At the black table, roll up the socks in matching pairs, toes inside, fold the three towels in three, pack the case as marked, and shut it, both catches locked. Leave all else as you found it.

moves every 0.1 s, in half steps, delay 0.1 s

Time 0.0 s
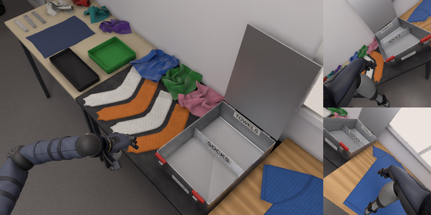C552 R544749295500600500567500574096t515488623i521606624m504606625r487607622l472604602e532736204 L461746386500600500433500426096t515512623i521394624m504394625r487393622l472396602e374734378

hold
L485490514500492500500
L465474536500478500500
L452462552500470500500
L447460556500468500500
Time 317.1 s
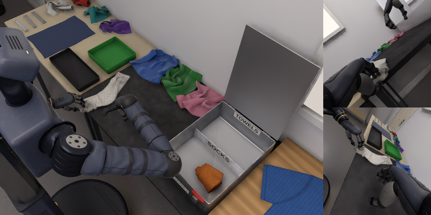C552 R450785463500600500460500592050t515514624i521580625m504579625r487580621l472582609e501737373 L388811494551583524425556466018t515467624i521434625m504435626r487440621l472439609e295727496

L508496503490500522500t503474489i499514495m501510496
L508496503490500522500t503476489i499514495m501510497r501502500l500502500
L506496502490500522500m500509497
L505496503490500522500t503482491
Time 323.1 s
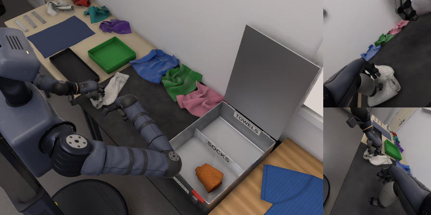C552 R450785463500600500460500592050t515514624i521580625m504579625r487580621l472582609e501737373 L413804507530594517418534454018t515469624i521436625m504436625r488441622l473439609e304738497

L500476500t500499500i500501500m500501500
L500478500m500501500r500501500
L500486500t500502500i500498500m500497500r500493500l500494500
Lt500506500i500495500m500494500r500489500l500491500
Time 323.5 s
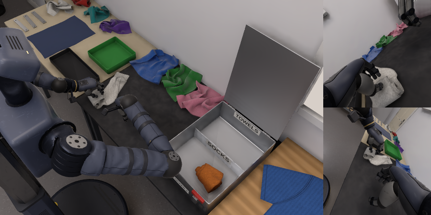C552 R450785463500600500460500592050t515514624i521580625m504579625r487580621l472582609e501737373 L413799507530594517418535454017t515469624i521437625m504437625r488442622l472440609e303735499

Li500495500r500491500l500491500
Lt500503500l500494500
hold
hold
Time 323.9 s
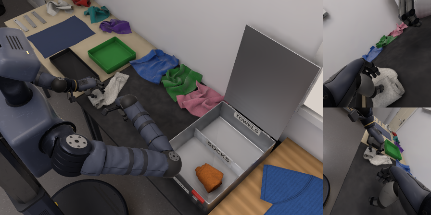C552 R450785463500600500460500592050t515514624i521580625m504579625r487580621l472582609e501737373 L413799507530594517418535454028t515474624i521432625m504432625r488432622l472430609e303735499

L498496499498500503500t500495500i500504500m500503500r500504500l500503500
L497492498496500509500t500494500i500505500m500505500r500505500l500505500
L494490498491500516500t500494500i500505500r500505500l500505500
L493490500488500521500t500499500i500501500m500502500r500503500l500504500
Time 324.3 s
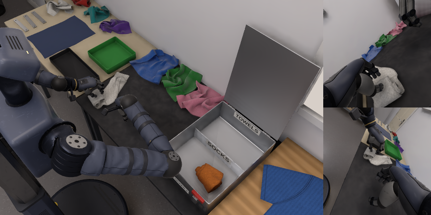C552 R450785463500600500460500592050t515514624i521580625m504579625r487580621l472582609e501737373 L412798507526595515417530453019t515470624i521436626m504435625r488436622l472433609e304734500

L492494501487500525500t500495499i500503499m500501500
L493498500486500527500t500499500i500502500m500502500
L496498499490500518500t500496499i500502500m500501500
Lt501492498i500504499m500502499
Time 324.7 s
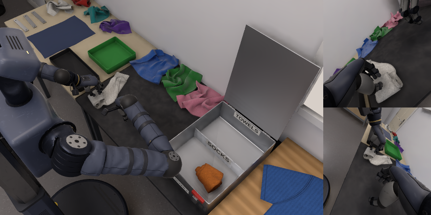C552 R450785463500600500460500592050t515514624i521580625m504579625r487580621l472582609e501737373 L410798506509599505414510451014t515467624i521439625m504437625r488438622l472436609e307730505

L498500499t500501500i501500500m500501500
Li500499500
L498500499499500502500t499510502i500493501m500496501r500496500l500496500
L494498498497498505500t500515500i500486500m500487500r500491500l500488500
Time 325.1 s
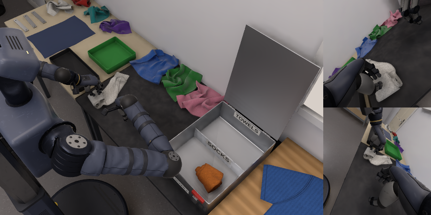C552 R450785463500600500460500592050t515514624i521580625m504579625r487580621l472582609e501737373 L410797506508600505413509451013t515466624i521439625m504438625r488438622l472436609e308730506

L491496496493496510500t500519500i500482500m500484500r500486500l500485501
L487498494493496514500m500487500r500489500l501487500
L484500491491496516500m500493500r500490500e509492508
L484502491491494513500e510494507
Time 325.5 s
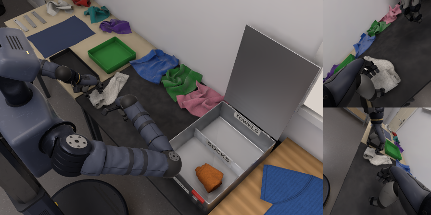C552 R450785463500600500460500592050t515514624i521580625m504579625r487580621l472582609e501737373 L407797505500600500414500449049t515485624i521421625m504421625r488423622l473419609e309729507

L486504493492494511500r500497500l500499500
L489508492494496508500
L490510493498496506500
L492516494
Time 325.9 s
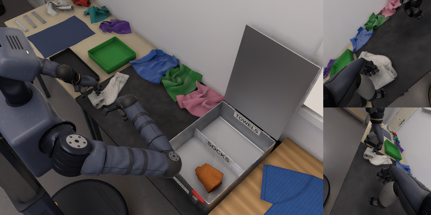C552 R450785463500600500460500592050t515514624i521580625m504579625r487580621l472582609e501737373 L404798503492600495417491446052t515487624i521420625m504420625r488419622l473417609e310728508

L493520495
L493524495
L493526495501500496500
L493524495
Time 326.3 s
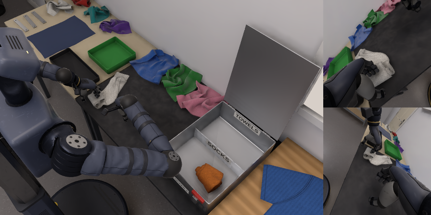C552 R450785463500600500460500592050t515514624i521580625m504579625r487580621l472582609e501737373 L403803502492600495417490445052t515487624i521420625m504420625r488419622l473417609e310730507

L495520497503500495500
L497516498505500493500
L497512498505500493500
L498508499
